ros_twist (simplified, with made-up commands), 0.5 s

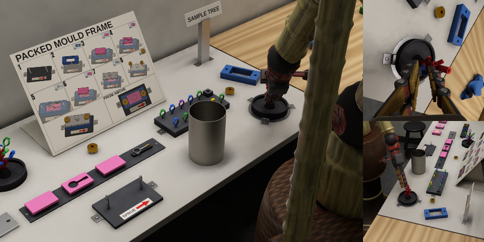R 546 -203 893, 53 -35 -77, 66 -40 63, 18. Camera -471 653 1739, 71 -38 -59, -48 -88 -1

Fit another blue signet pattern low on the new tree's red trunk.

twist: {linear: {x: -0.014, y: 0.026, z: 0.033}, angular: {x: 0.06, y: -0.02, z: -0.12}}
gripper: {position: 0.018}
